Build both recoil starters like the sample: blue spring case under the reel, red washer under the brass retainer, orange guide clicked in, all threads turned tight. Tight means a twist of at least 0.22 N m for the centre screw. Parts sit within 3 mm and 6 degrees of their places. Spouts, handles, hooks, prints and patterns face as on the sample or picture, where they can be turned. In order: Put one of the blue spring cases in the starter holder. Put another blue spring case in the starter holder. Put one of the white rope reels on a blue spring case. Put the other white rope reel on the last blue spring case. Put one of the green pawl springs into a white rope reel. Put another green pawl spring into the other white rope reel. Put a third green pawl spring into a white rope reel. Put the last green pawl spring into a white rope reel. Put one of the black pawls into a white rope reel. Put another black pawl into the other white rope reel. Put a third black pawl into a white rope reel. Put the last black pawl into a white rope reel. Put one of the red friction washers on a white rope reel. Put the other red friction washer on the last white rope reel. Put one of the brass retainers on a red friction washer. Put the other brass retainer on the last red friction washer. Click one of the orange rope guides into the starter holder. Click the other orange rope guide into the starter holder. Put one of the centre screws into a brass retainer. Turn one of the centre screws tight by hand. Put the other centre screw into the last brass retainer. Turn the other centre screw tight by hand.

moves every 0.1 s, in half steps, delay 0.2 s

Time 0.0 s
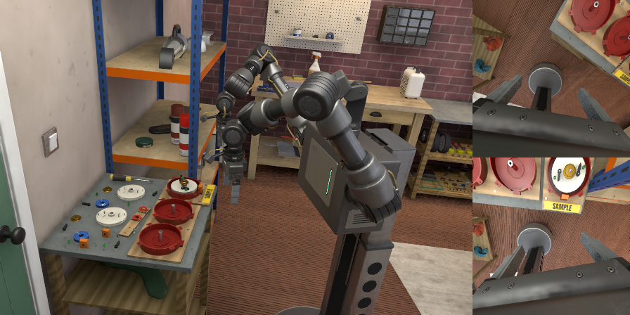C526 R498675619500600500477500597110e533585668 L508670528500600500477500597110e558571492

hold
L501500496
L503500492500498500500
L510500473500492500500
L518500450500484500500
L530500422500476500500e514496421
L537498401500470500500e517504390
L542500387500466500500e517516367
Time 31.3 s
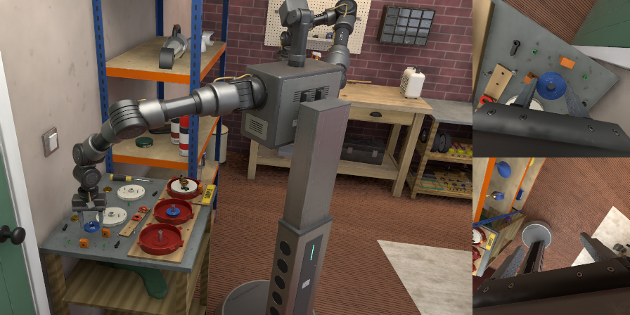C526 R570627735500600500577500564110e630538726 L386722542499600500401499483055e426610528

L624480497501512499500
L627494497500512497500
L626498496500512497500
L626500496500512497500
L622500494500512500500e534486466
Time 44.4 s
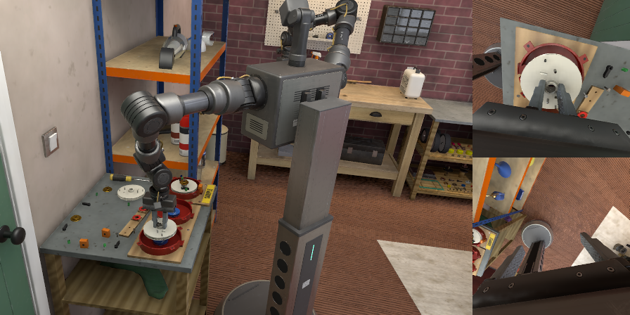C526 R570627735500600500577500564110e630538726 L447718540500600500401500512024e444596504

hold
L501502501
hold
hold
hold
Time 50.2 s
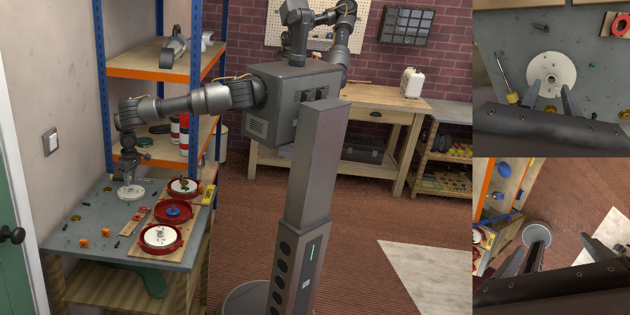C526 R570627735500600500577500564110e630538726 L399724625500600500463500407040e417623577

L500524500501502501500
L500528500
L500528500
L501526499
L501520501
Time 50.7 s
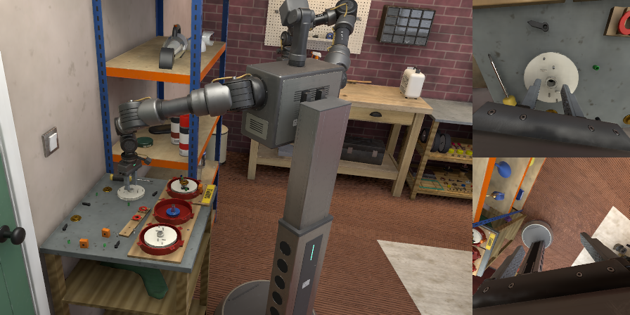C526 R570627735500600500577500564110e630538726 L399729625500600500462500408040e418626578

L500516500
L500510500
L500506500
hold
hold
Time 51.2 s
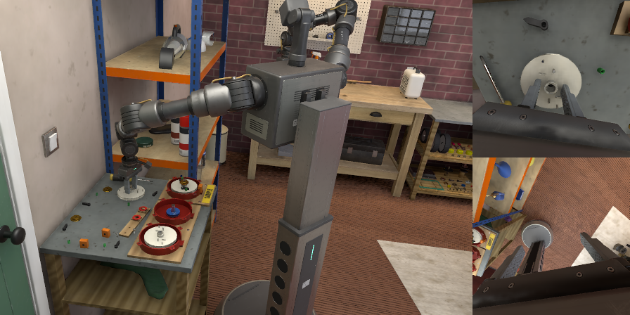C526 R570627735500600500577500564110e630538726 L399734625500600500462500408040e419629579

L500500500500500500478
hold
hold
hold
hold
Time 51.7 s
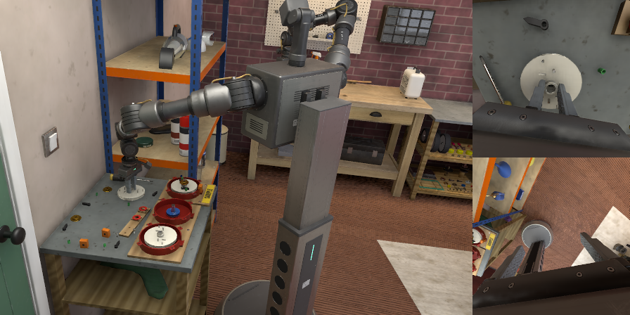C526 R570627735500600500577500564110e630538726 L399734625500600500462500408025e419629580

hold
L501494499500500500490
L503486497500502500500
L513468490500510500500
L527450479500520500500
L552430462500538500500e484448436
L573422446500552500500
L590426432499566499500
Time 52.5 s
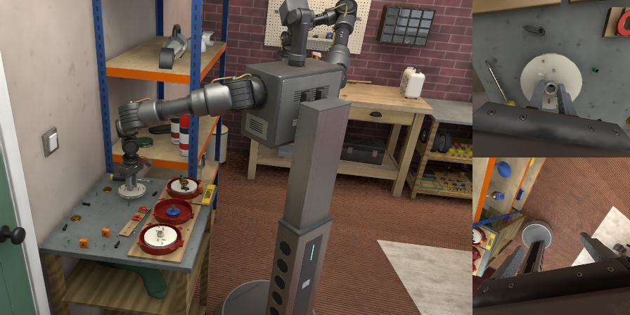C526 R570627735500600500577500564110e630538726 L401729624500600500456500410025e418626575

L597440425499572499500
L602462423500576497500
L602480423500576497500
L602494423499576499500
L600498425499574499500
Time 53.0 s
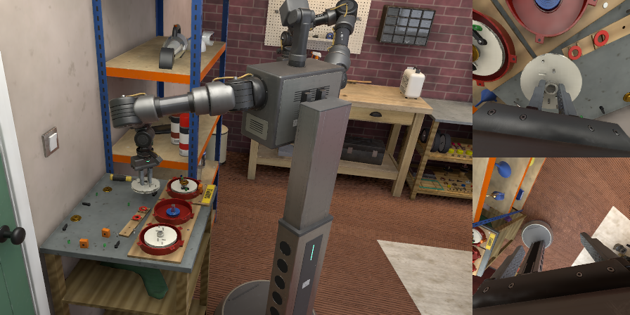C526 R570627735500600500577500564110e630538726 L421713609499600500417499444025e417615555

L595500431499570499500
L585502438499562499500e510500467
L566506450500550500500
L551510463500538500500
L532512476500524500500
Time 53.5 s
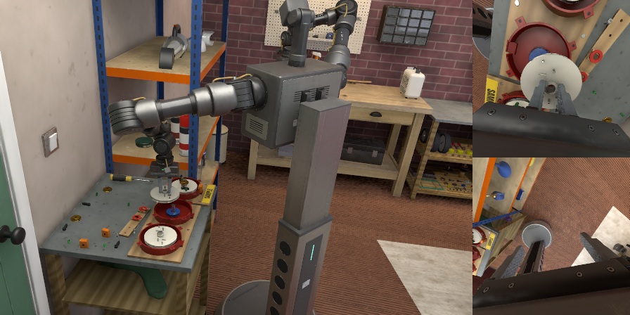C526 R570627735500600500577500564110e630538726 L444713591500600500400500500024e420615543

L518512487499512499500
L506508494499504499500
hold
hold
L500498500
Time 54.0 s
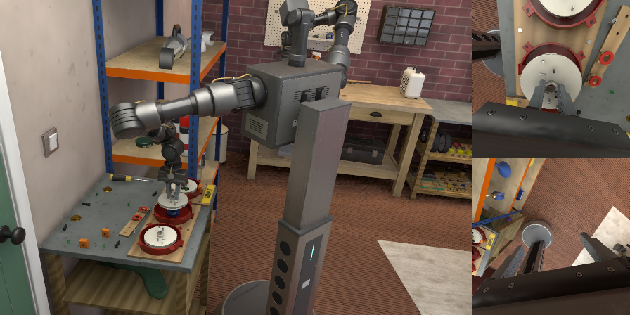C526 R570627735500600500577500564110e630538726 L452715586500600500402500519025e421616541

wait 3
L500502500
L500504500
L501510499
L501514499
L501516499
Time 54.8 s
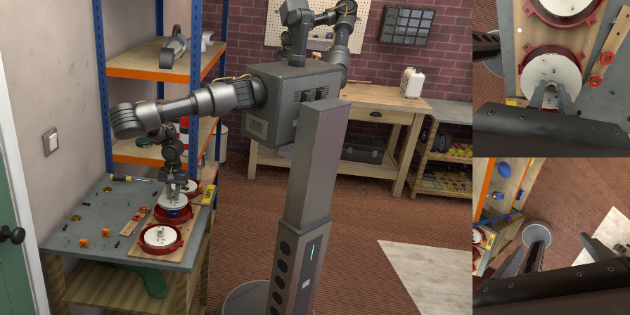C526 R570627735500600500577500564110e630538726 L452716586500600500402500519025e421616541

L500514500500502500500
L501512501
L501508501
L501504499
hold
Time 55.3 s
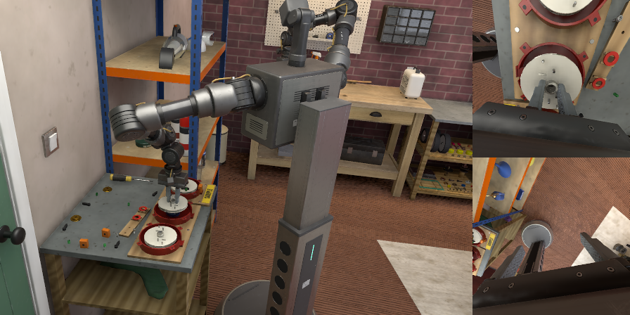C526 R570627735500600500577500564110e630538726 L452719586500600500402500520025e421618542

hold
L500500500
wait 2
L500502500
L500506500
L500514500
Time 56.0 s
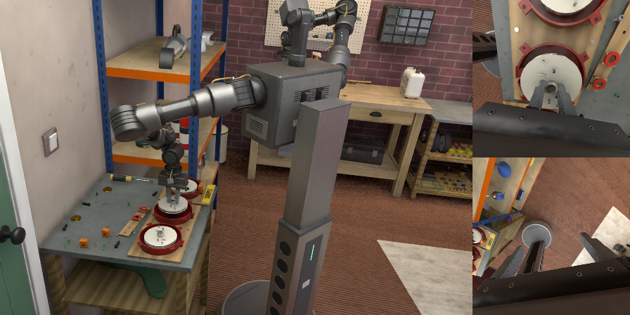C526 R570627735500600500577500564110e630538726 L452720586500600500402500520025e421619542

L500522500
L500526500
L500526500
L500520500
L501512501
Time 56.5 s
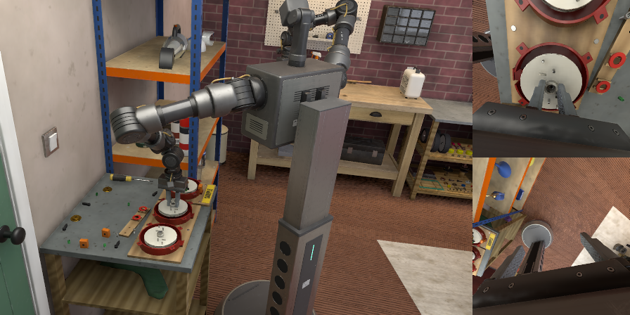C526 R570627735500600500577500564110e630538726 L452724586500600499402500520025e422621542

hold
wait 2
L500500500500500500510
L500500500500500500509
hold
hold
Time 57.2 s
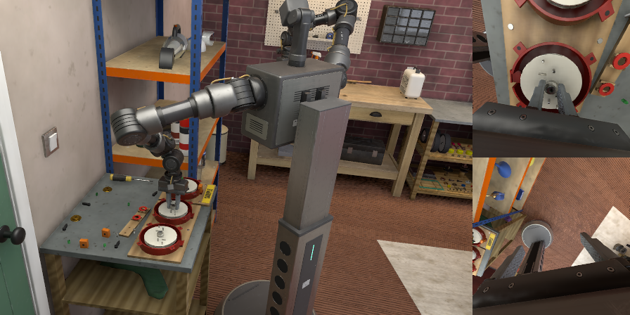C526 R570627735500600500577500564110e630538726 L452727586500600500402500520025e422622543

L500498500
L500492500
L499484499
L497470500500498500500
L493460501500498500491
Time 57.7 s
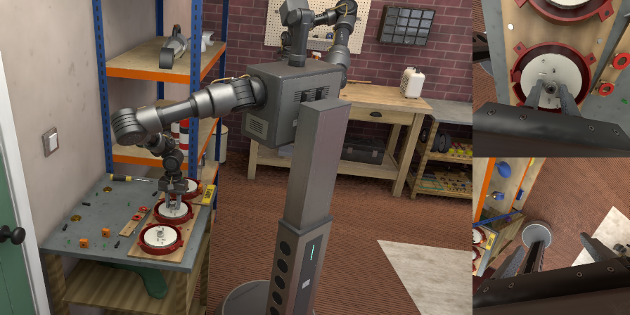C526 R570627735500600500577500564110e630538726 L452726586500600500402500520034e422622543

L473462510500494500500
L451474516500488500500
L419488524500482500500
L400496530500478500500e494482508
L386502536500474500500e490484518
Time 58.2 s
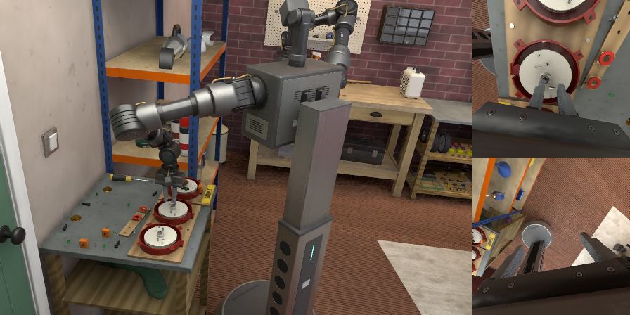C526 R570627735500600500577500564110e630538726 L447719587500600500401500516025e421617541

L381508537500472500500
L383516536500474500500
L386522536501476501500
L400530530500478503500
L417532524500480503500
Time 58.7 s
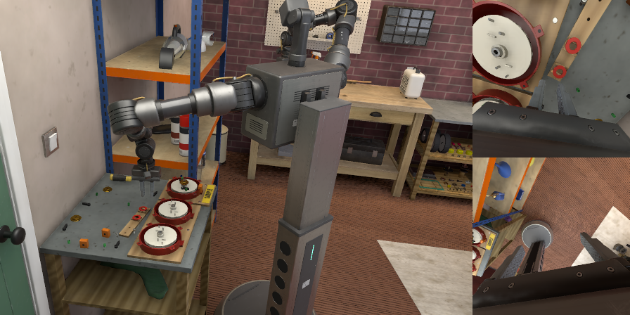C526 R570627735500600500577500564110e630538726 L421720595501600500400501495025e419615545

L441528517499486501500
L462520513501492501500
L482510507
L493504501500498500500
hold
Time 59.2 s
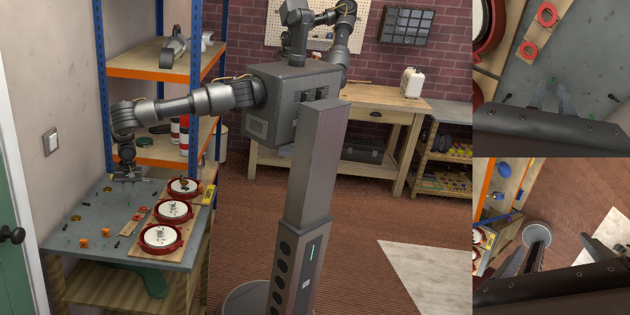C526 R570627735500600500577500564110e630538726 L403726601500600500402500481025e418619555

hold
hold
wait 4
L501504499
L501508499
L501518499501500501500
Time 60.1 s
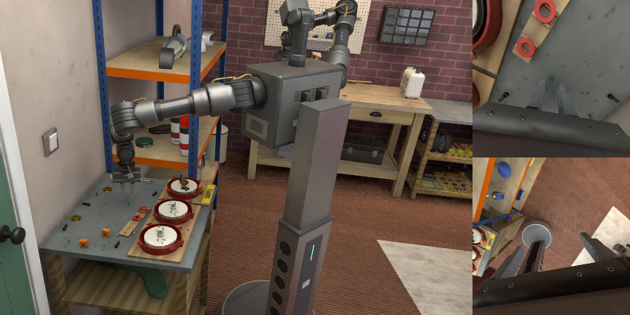C526 R570627735500600500577500564110e630538726 L402727601500600500402500481025e418619556

L500526500
L500530500
L500528500
L500524500
L500520500
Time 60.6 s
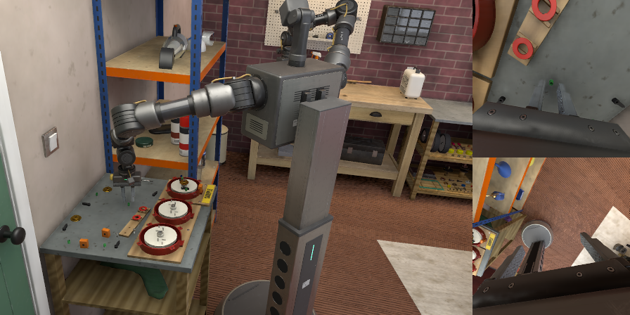C526 R570627735500600500577500564110e630538726 L402732601500600500402500480025e418622556

L500516500
L500510500
L500504500
L500502500
hold
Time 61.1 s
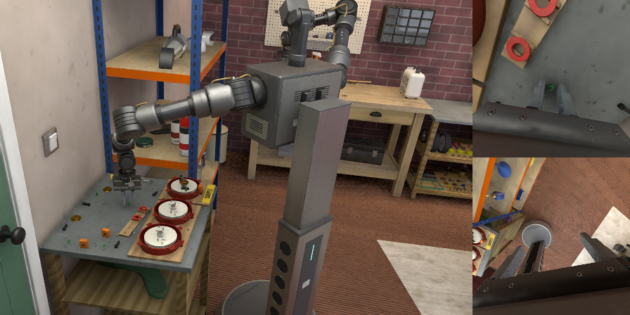C526 R570627735500600500577500564110e630538726 L402736601500600500402500481025e419625558

L500500500500500500484
hold
hold
hold
hold
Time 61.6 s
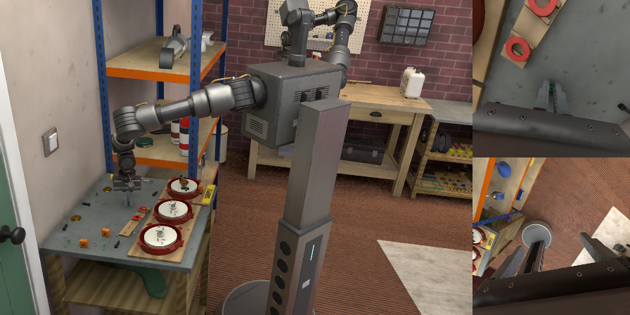C526 R570627735500600500577500564110e630538726 L402736601500600500402500481009e419625558

hold
L501496499
L504488499
L517468491500502500500
L534448483
L559430469500504500500
L585424457500506500500
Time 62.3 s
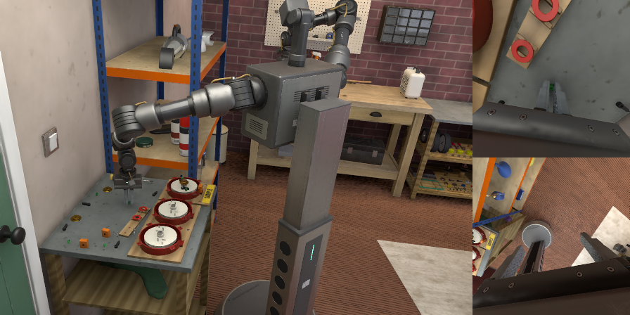C526 R570627735500600500577500564110e630538726 L404733600500600500402500481009e419623557

L602428449500508500500
L609442445499508499500e517462432
L612464442499508499500
L613482443499508499500
L610496443499508499500
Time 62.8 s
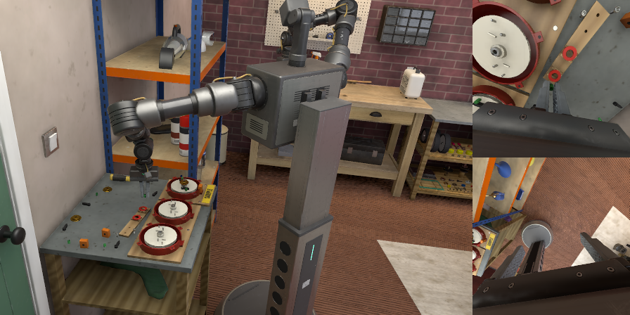C526 R570627735500600500577500564110e630538726 L425717589499600500401499486009e421614540

L605500446
L593504452500506497500
L576508460
L555510473500504500500
L532512484500502500500
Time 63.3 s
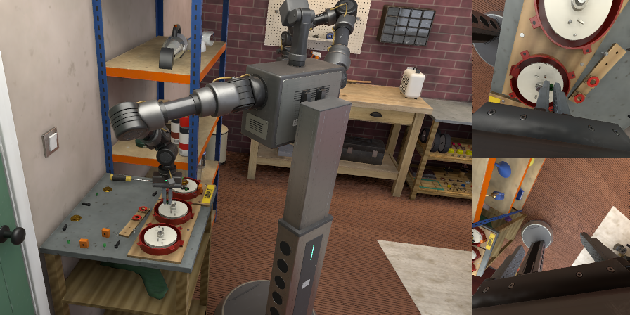C526 R570627735500600500577500564110e630538726 L449716577500600500400500492009e425612530

L516510493
hold
L501502499
hold
hold
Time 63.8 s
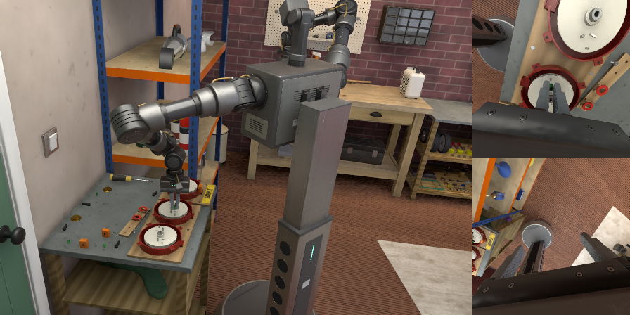C526 R570627735500600500577500564110e630538726 L455718573500600500400500493009e426614529

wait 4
L500504500
L501508501
L503514500
L500520500
L500524500
L500524500
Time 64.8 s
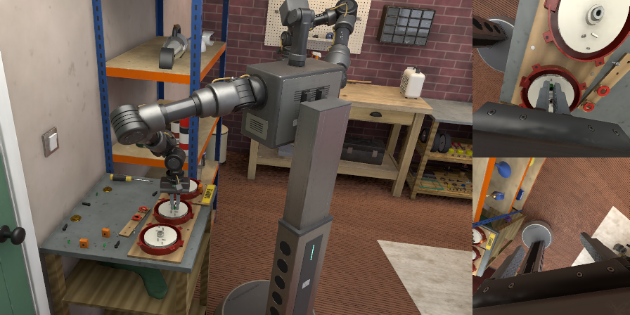C526 R570627735500600500577500564110e630538726 L456719574500600500400500493009e426615529

L500518500
L500512500
L500506500
L500504500
hold
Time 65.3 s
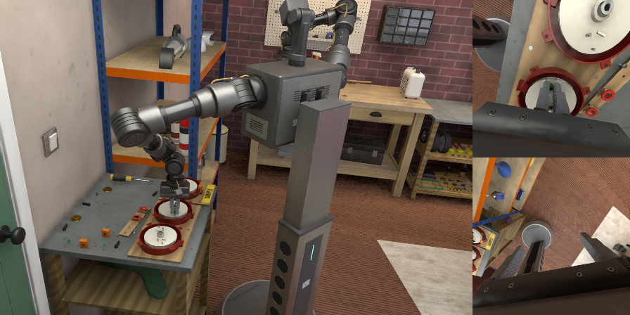C526 R570627735500600500577500564110e630538726 L455724574500600500400500493009e426617531

hold
hold
L500502500
L500504500
L500506500
L500506500
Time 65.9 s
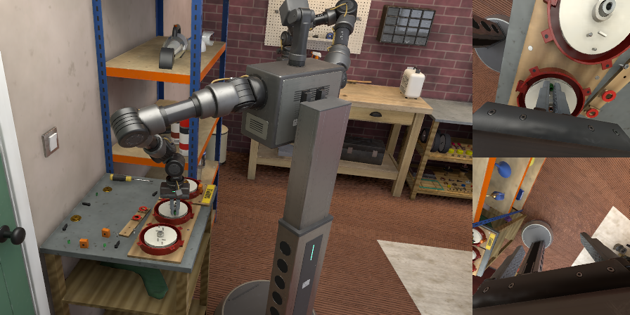C526 R570627735500600500577500564110e630538726 L455725574500600500400500493009e426618531

hold
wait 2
L501500499500500500508
hold
L500500500
hold
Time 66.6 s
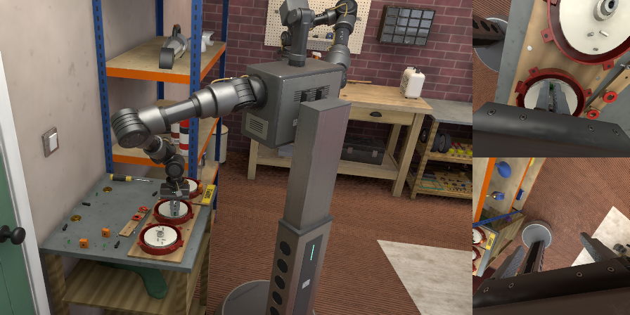C526 R570627735500600500577500564110e630538726 L455726574500600500400500493009e426618531

hold
L500494500
L499486499
L490472493500498500500
L479464484500494500507
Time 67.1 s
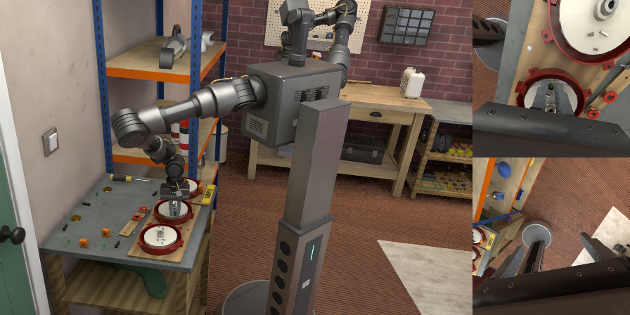C526 R570627735500600500577500564110e630538726 L455726574500600500400500493017e426618531

L456472468500486500500
L435484452500478500500
L412494438500472500500
L404498429500468500500
L398500427500466500500
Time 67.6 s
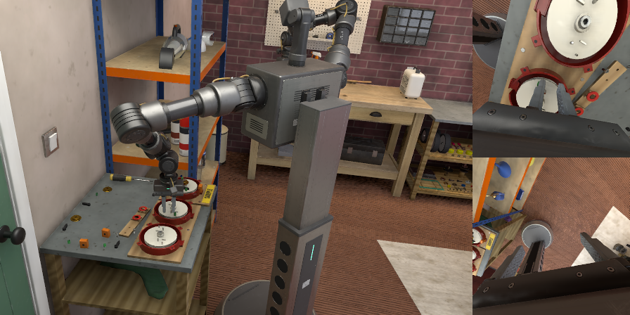C526 R570627735500600500577500564110e630538726 L448720568500600500401500485024e429610523

L398500427500466500500
L398500427500468500500
L398502427499468501500
L399508428499468501500
L402516431499468501500
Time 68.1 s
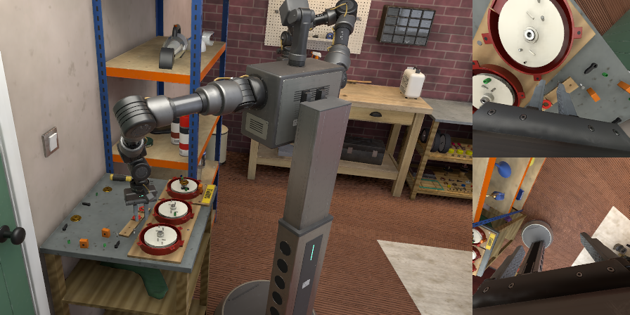C526 R570627735500600500577500564110e630538726 L424720551501600500409501459024e435602514

L412524438501472501500
L425528448501476501500
L446528461500482500500
L463522475499488501500
L483512486499494501500
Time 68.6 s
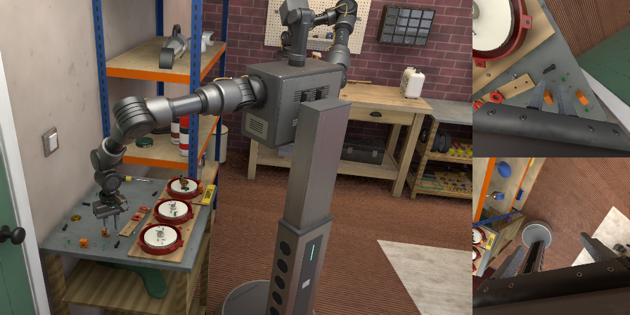C526 R570627735500600500577500564110e630538726 L403724536500600500421501439024e434604515

L493504493
hold
hold
hold
hold
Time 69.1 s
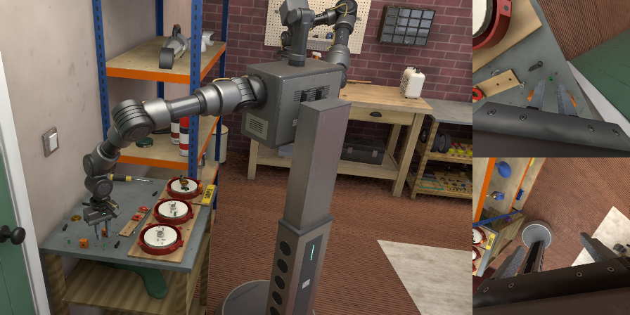C526 R570627735500600500577500564110e630538726 L398727532500600500425500434024e432606518

hold
L500500500
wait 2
L500504500
L501508501
L501518501
L501524501
L501530499
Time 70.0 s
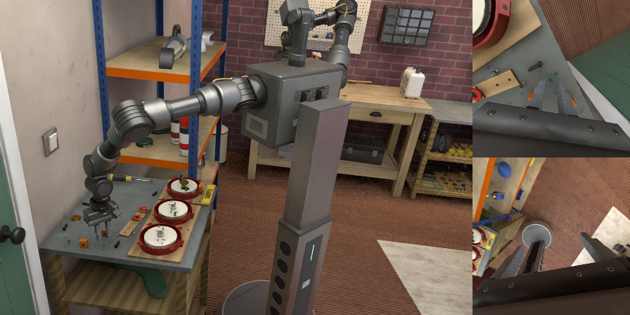C526 R570627735500600500577500564110e630538726 L398727532500600500425500434024e432607518

L501530499
L500526500
L500520500
L500514500
L500510500
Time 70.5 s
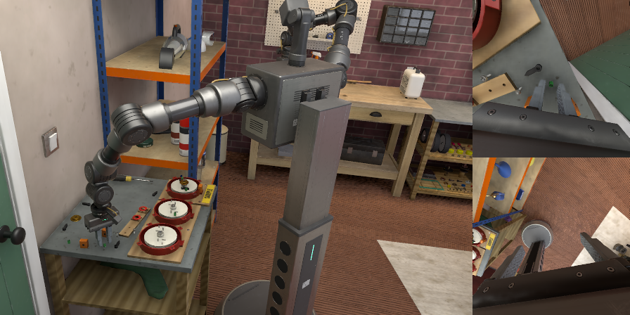C526 R570627735500600500577500564110e630538726 L398734532500600500425500434024e430611521

L500506500
hold
hold
hold
L500500500500500500485
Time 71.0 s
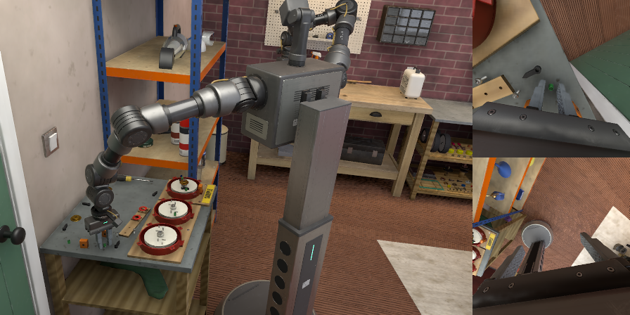C526 R570627735500600500577500564110e630538726 L398736532500600500425500434024e430613523

hold
hold
L501500501500500500497
hold
hold
hold
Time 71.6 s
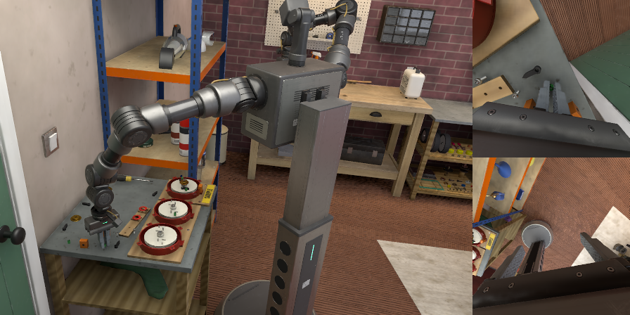C526 R570627735500600500577500564110e630538726 L398736532500600500425500434009e430613523

hold
L500494500
L504486501
L516468507500502500500
L534450514500506500500
L561430527500510500500
L586424538500514500500
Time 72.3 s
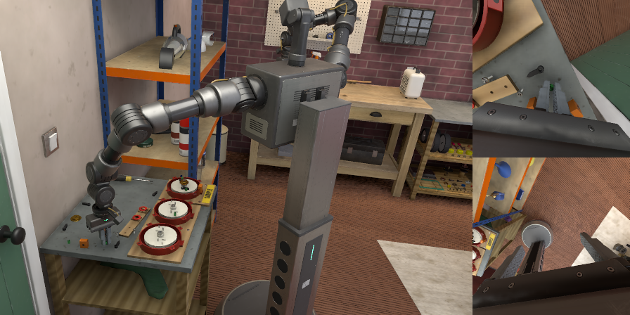C526 R570627735500600500577500564110e630538726 L399733533500600500424500435009e430611521

L603428546501516499500
L612442549501518499500
L613464551499518499500
L610482551499518499500
L599498545501516499500
